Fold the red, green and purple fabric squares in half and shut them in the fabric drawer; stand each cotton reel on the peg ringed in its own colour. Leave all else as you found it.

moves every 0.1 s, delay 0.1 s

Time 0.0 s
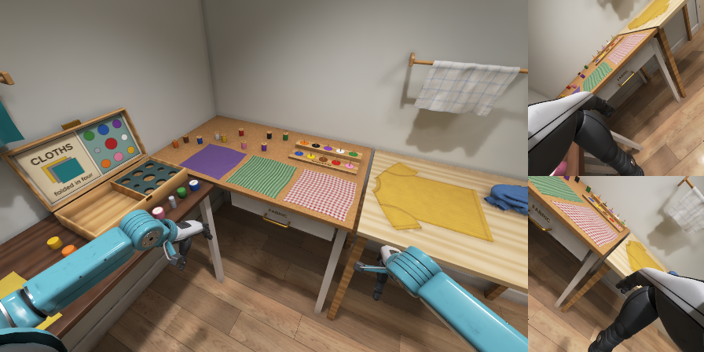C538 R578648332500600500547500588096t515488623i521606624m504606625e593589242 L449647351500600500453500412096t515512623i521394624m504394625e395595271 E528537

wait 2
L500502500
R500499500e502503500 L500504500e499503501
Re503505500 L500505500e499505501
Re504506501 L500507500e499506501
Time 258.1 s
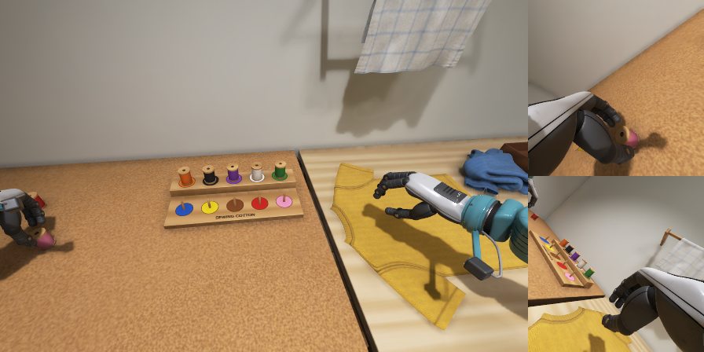C540 R565590334467581549454441567024t515527624i521566625m504566625e634542241 L378603323501600500546499411048t515485625i521422626m504422625e365543233 E500540

L500511500
L500506500
hold
hold
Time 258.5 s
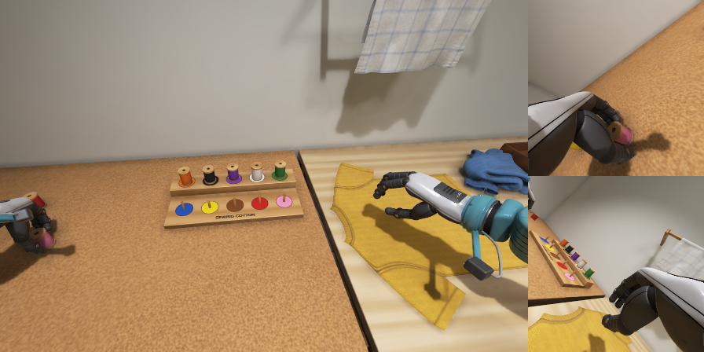C540 R565590334467581549454441567024t515527624i521566625m504566625e634542241 L378606323500600500546499411048t515485625i521422626m504422625e365543233 E500540

L501500499t500497500i500503500m500503500
L502500499t500491500i500509500m500509500
Lt500487500i500512500m500512500
Lt500488500i500512500m500512500
Lt500498499i500503499m500501499
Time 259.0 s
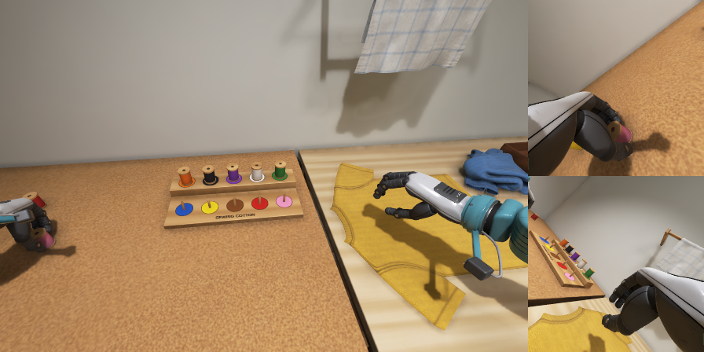C540 R565590334467581549454441567024t515527624i521566625m504566625e634542241 L378606323500600500546500411029t515475625i521432626m504432626e365543233 E500540

Lt500494498i500504499m500502499
Lt501489497i500506498m500503498
Lt501488497i500508498
Lm500505499
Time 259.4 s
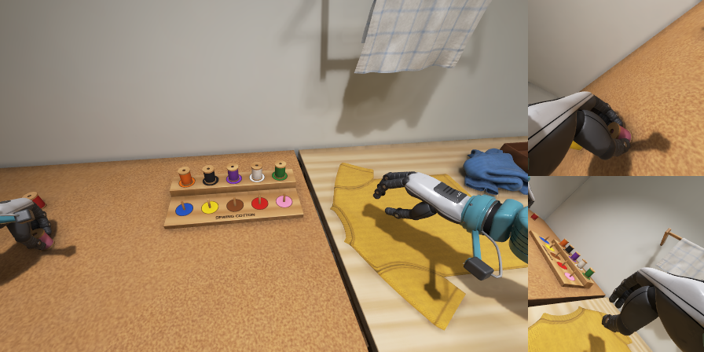C540 R565590334467581549454441567024t515527624i521566625m504566625e634542241 L378607323500600500546499411022t516472624i521435625m504433625e365543233 E500540

Lt500492498
L500499500t500494499i500505499m500504499
L500494500
L500487499
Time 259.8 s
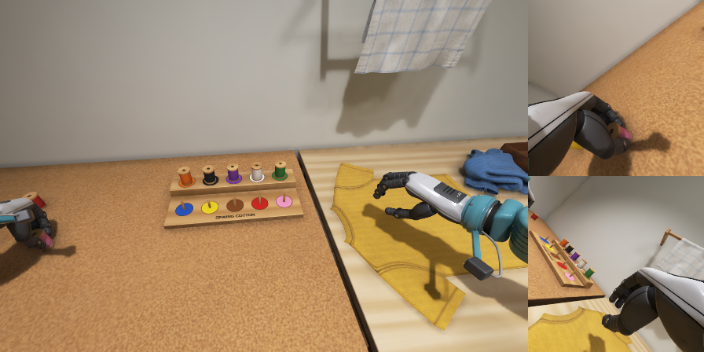C540 R565590334467581549454441567024t515527624i521566625m504566625e634542241 L378606323501600500546499411022t516472624i521436625m504434625e365543233 E500540

L500479499t500492498i499504499
L501473500
L502472501
L506473502
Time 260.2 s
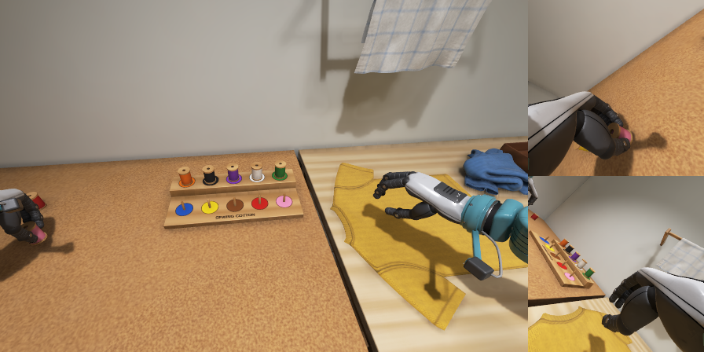C540 R565590334467581549454441567024t515527624i521566625m504566625e634542241 L378597323500600500546500411022t516472624i521436625m504434625e364542232 E500540

L521479506500503500500
L538486510500507500500
L547492513500509500500
L550495513500509500500e507502530
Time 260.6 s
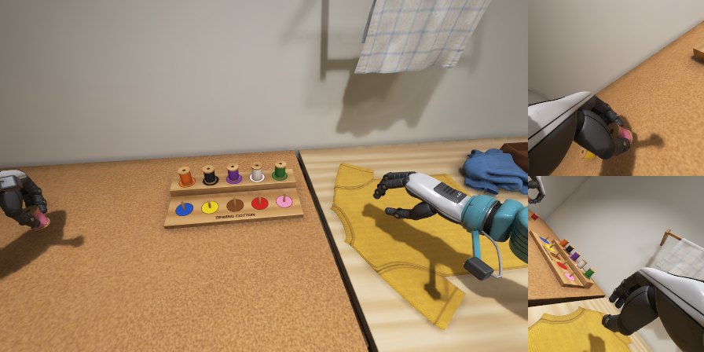C540 R565590334467581549454441567024t515527624i521566625m504566625e634542241 L390589326500600500540500408022t516472624i521436625m504434625e366543239 E500540

L551497513500509500500
L551496513500510500500
L550497513500509500500t500493498
L550497513500509500500
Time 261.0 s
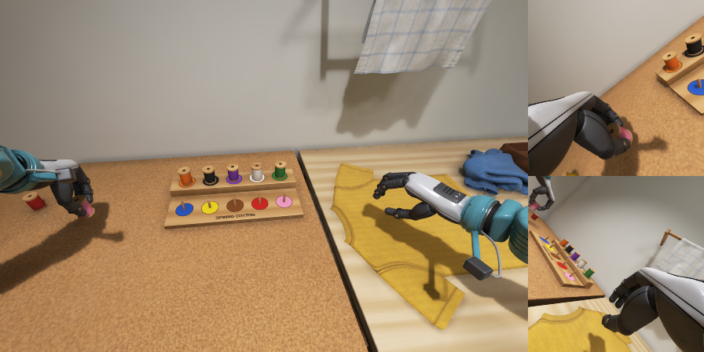C540 R565590334467581549454442567024t515527624i521566625m504566625e634542241 L411587331500600500527500404022t516472624i521436625m504434625e371544254 E500540

L550497513500509500500e519501536
L550496513500509499500e521499535
L550497513500509499500e524500534
L551497512500509500500
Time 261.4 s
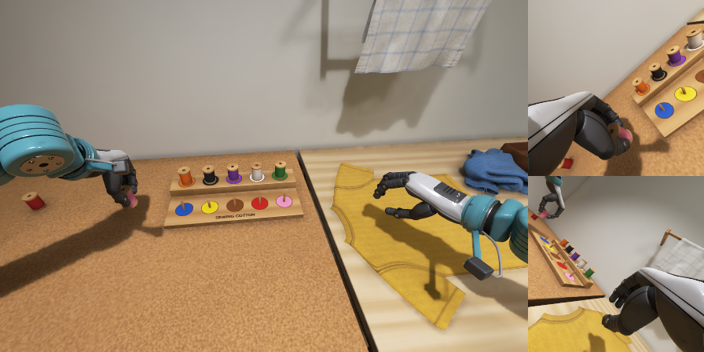C540 R565590334467581549454442567024t515527624i521566625m504566625e634542241 L433585337500600500514499401022t515472624i521436625m504434625e380544269 E500540

L551497512501509500500
L551498511501510500500
L550499510501510500500
L551499509501509500500e533498526
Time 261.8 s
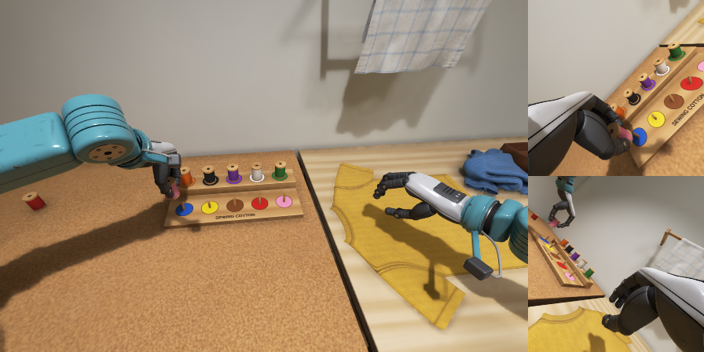C540 R565590334467581549454442567024t515527624i521566625m504566625e634542241 L455585342500600500499500400022t515472624i521436625m504434625e393546282 E500540

L551499509501509500500e535497524
L551499509501509500500e537499522
L551498510501509500500e538499519
L551499509501509500500e539499517
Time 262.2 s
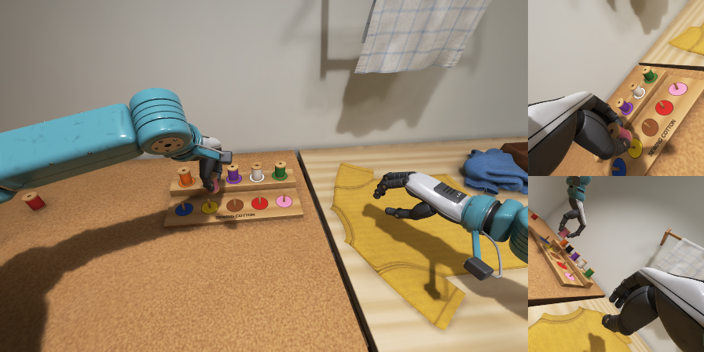C540 R565590334467581549454441567024t515527624i521566625m504566625e634542241 L477584346499600501486501401022t515472624i521436625m504434625e409544292 E500540

L551499509501510500500e540499514
L551500509501510499500t500491498i500505499m500504499e541499512
L551499509502509499500t500489497i500506498m500505498
L549500509502509500500
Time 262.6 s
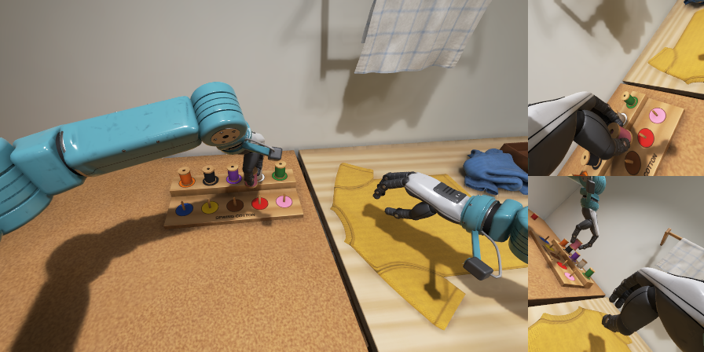C540 R565590334467581549454441567024t515527624i521566625m504566625e634542241 L499584350500600502472501404022t515472624i521436625m504434625e427544297 E500540

L538505507501507500500t500488497i500507498m501506498
L525511505501504500500
L512516503501502499500
L504517501
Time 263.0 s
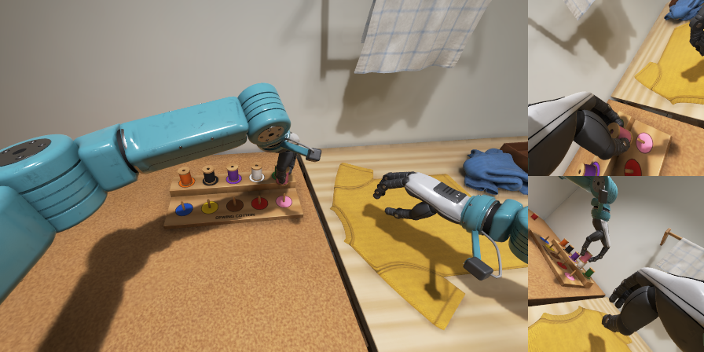C540 R565590334467581549454441567024t515527624i521566625m504566625e634542241 L513587353499600503464502407021t515472624i521437625m504434625e438546298 E500540

L500514500
L499510500500500500500
hold
hold
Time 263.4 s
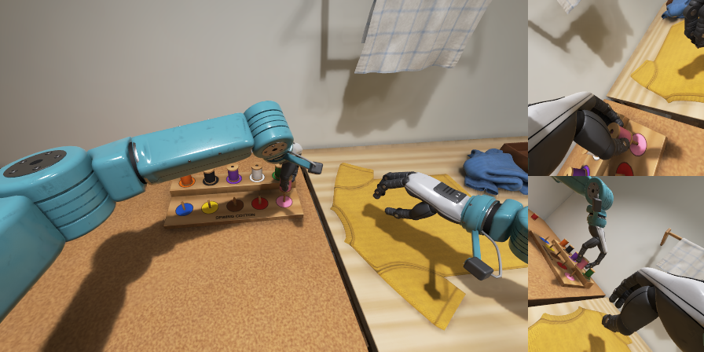C540 R565590334467581549454441567024t515527624i521566625m504566625e634542241 L514592353500600503464503407021t515472624i521437625m504434625e438549298 E500540

L500500500
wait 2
L500502500
L500504500
L500507500
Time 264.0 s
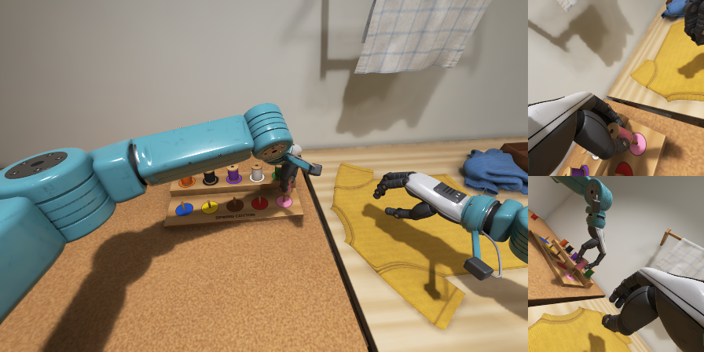C540 R565590334467581549454441567024t515527624i521566625m504566625e634542241 L514593353500600503464503407021t515472624i521437625m504434625e438549298 E500540

L500509499
L500510499
L500510500t501488497
L500510501e501501500
